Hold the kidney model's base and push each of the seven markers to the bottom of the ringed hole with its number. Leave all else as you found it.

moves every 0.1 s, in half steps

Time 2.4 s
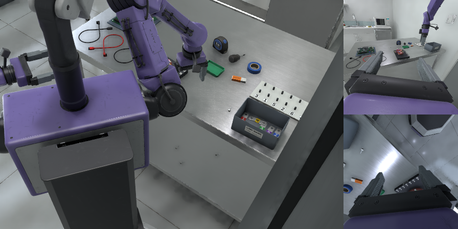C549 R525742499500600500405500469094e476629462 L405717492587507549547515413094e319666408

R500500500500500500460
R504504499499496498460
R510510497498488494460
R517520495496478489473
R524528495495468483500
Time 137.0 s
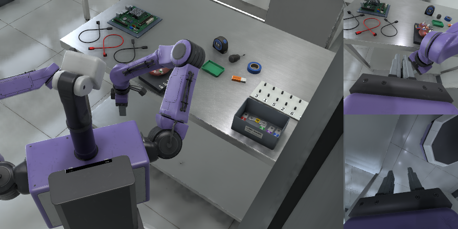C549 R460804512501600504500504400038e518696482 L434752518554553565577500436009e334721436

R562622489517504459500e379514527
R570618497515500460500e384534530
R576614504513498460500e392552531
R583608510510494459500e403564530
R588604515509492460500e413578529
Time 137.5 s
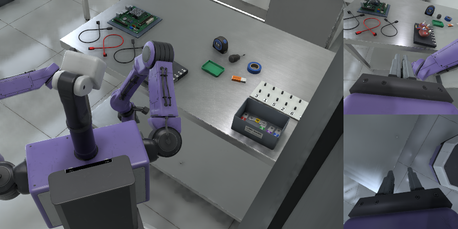C549 R474829511530594514502514401038e494703489 L434752518554553565577500436009e334721436

R592598522507488460500e427588527
R596596525505488461500e439598525
R597592529502486460500e453604523
R597592531502486460500e462614520
R598590533502484460500e473618515
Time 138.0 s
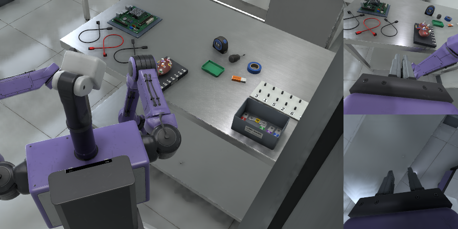C549 R492848515552583519514514402038e481724494 L434752518554553565577500436009e334721436

R599588535501484462500
R599588535501484462500
R596584533501484462500
R584572527502486466500
R565556522500490473500
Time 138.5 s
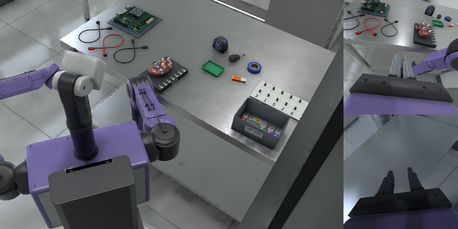C549 R513867522571565527528508404038e479751494 L434752518554553565577500436009e334721436

R541534512501494483500
R521516506
hold
hold
hold
R500504500 L500502500
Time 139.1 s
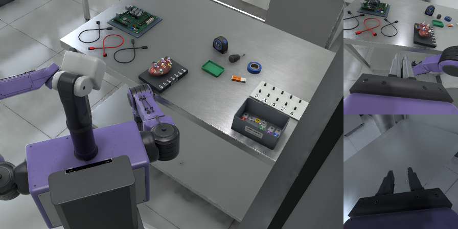C549 R520873525576558530532506406038e480758493 L434752518555553565577500436009e334721436

R500512500e507512502 L500512500e500512500
R500528500e507526502 L499528498e500528500
R502544499e505542503 L500544500e500546500
R500558500e502556499 L500558500e500556500
R500568500e501568498 L500568500e501564502
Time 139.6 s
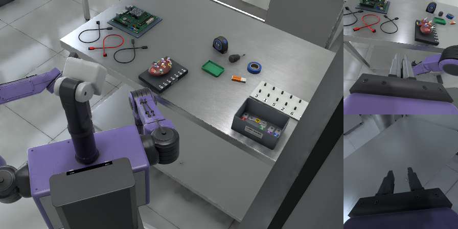C549 R520879524576558530532506406038e481765493 L434759518554553565577500436009e334727436

R500568500e501568498 L500570500e501564502
R500562500e499562498 L500562500e501560502
R500556500e500556500 L500556500e500556500
R500556500e500554500 L500554500e500556500
R500556500e500556500 L500556500e500556500
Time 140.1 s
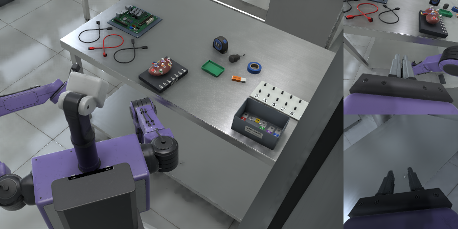C549 R520893525576558530532506406038e481778493 L434772518555553565577500436009e334740436

R500556500e500556500 L500556500e500556500
R500554500e500554500 L500556500e500554500
R500554500e500554500 L499554498e500554500
R500550500e498548501 L500550500e500552500
R500540500e497538503 L500540500e502548499
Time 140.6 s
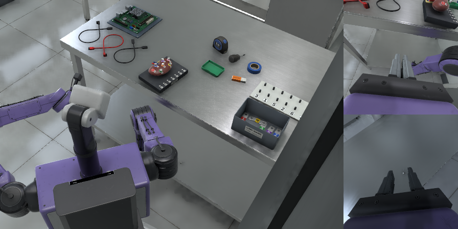C549 R520903525576558529532506406038e481790493 L434783518555553565577500436009e334752436

R500524500 L500524500e502532499
Le499516498
hold
hold
hold
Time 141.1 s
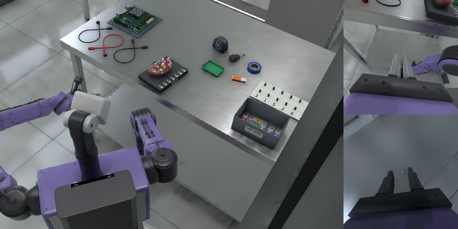C549 R520907525576558530532506406038e480793493 L434787518555553565577500436009e334756436

R518512505496498499500
R535524512493496496500
R549542516493496496500
R549552516493496496500
R540554513
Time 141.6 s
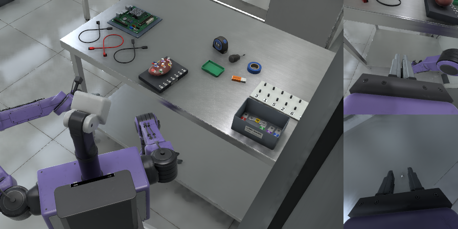C549 R528914527577558528534501406038e485800492 L434787518555553565577500436009e334756436

R526550509498498499500
R512534505
hold
hold
hold
hold
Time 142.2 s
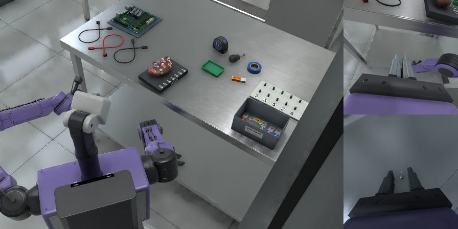C549 R530920528577557528535500406038e488807490 L434787518555553565577500436009e334756436

R502512501500500500485
R507524502500502500500
R506530500
R504526501500502500500
R500516500
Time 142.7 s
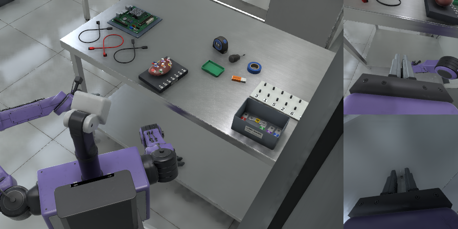C549 R531924528577557527534500406023e490813487 L434787518555553565577500436009e334756436

R500508500
hold
R500502500500500500477
hold
hold
